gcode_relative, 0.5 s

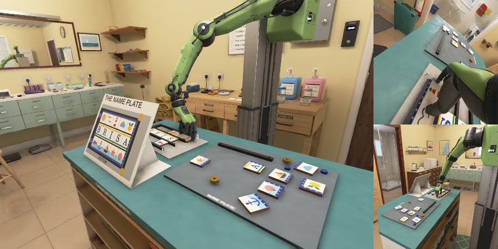R -79 -566 29, -15 -6 -99, 98 13 -16, 43, tips 15 7 124, 15 87 125, 7 44 74, -10 40 66. Base. Camera 643 -1029 367, -80 51 -32, 55 83 -3

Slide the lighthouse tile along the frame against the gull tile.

G91 G1 X-44.9 Y-6.6 Z12.0 A-1.0 B-0.3 C0.4 S42.1
